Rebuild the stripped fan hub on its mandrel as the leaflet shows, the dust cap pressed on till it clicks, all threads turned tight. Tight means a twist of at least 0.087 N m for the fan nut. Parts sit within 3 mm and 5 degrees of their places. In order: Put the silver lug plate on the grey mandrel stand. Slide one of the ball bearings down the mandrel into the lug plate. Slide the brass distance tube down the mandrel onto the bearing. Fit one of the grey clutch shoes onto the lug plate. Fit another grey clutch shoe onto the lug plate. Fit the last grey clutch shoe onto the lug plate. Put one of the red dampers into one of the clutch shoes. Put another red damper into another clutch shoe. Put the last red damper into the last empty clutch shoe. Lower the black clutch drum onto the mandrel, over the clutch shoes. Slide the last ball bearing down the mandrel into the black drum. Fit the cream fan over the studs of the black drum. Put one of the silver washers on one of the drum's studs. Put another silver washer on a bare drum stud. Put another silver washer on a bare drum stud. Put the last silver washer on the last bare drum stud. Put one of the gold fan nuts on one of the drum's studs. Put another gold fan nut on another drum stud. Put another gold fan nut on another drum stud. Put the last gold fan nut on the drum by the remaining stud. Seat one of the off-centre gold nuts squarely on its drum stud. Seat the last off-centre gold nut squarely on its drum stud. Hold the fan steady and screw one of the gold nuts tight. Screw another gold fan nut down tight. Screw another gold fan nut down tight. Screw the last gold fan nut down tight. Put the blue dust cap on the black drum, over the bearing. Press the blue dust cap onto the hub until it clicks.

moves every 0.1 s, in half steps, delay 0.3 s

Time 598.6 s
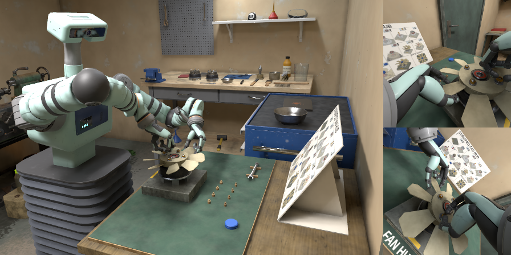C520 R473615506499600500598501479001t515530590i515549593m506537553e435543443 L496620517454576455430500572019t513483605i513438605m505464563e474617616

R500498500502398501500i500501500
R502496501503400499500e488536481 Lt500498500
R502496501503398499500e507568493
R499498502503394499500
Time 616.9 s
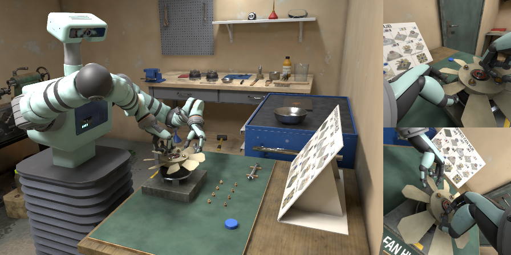C520 R473616506500600501592500460001t515529590i515548592m505538553e437539449 L496620517454576455430500572019t513483604i513439605m505464563e474617616

R498496499500466500500t500499500i500501500
R498498499500434500500t500498500i500502500
R498498499500406500500t500498500i500503500
R499498497500394500500
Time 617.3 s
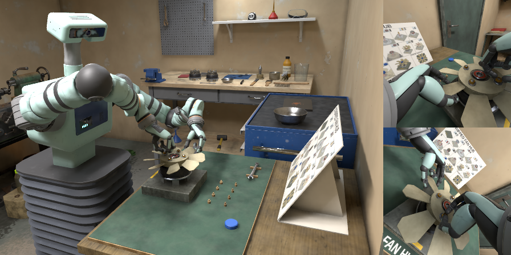C520 R473616506500600500594500465001t515529590i515548592m505538553e437540448 L496620517454576455430500572019t513483604i512439605m505464563e474617616

R498498499500392500500i499503500m500500501
R497498501502398501500m500499503 Li501503500
R499498502502402501500m500499504
R502498501503402499500e498554487 Lt500497501
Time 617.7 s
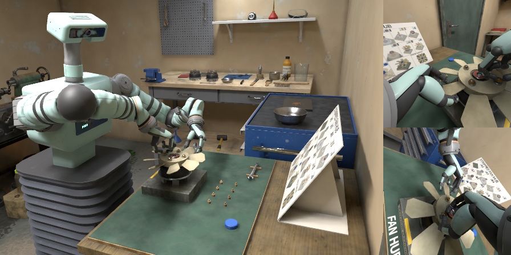C520 R474616506499600499596501528004t515528590i515551592m505538553e428550432 L496620517454576455430500572019t513483604i512439605m505464563e474617616

R502496501503396499500m500500503
R499498502502392501500m500500504 Lt500497500
R498498503502392501500
R498496503503424502500i500499500 Li500503499
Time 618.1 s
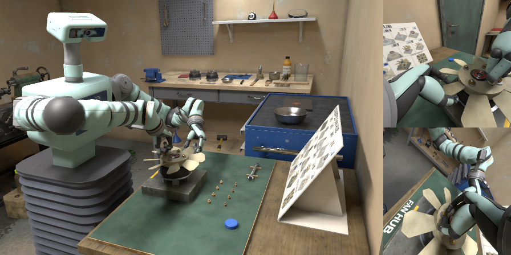C520 R474616506500600498549502587005t515527590i515553592m505536557e424557426 L496620517454576455430500572019t513483605i513439606m505464563e474617616

R496496502502468501500
R494498501m500500501
hold
Rm500500502
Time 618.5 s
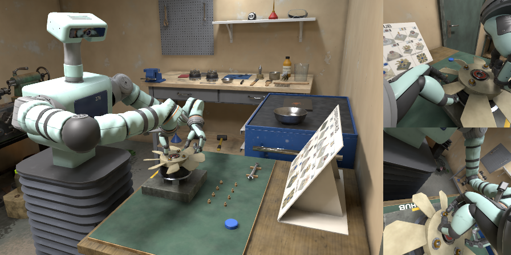C520 R474616506500600500479500598005t515527590i515553592m505536560e431568432 L496620517454576455430500572019t513483605i513439606m505464563e474617616

Lt500498499
Rt500503501i501496500
Rt500504501i501495500
Rt500504500i501495500 Li500504500
Rt500504500i500500499
